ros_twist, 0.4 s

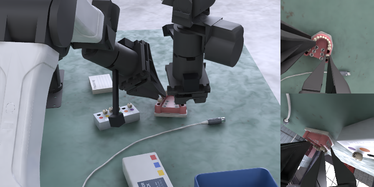R 311 167 891, 71 37 -60, -70 43 -57, 17. L 357 137 899, 1 16 -99, 100 -3 0, 8. Camera 195 -675 1359, 8 87 -48, 99 -11 -3

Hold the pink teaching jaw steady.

right_twist: {linear: {x: -0.002, y: -0.008, z: -0.006}, angular: {x: -0.03, y: 0.02, z: -0.01}}
right_gripper: {position: 0.024}
left_twist: {linear: {x: -0.001, y: 0.001, z: 0.004}, angular: {x: 0.00, y: 0.00, z: 0.00}}
left_gripper: {position: 0.023}
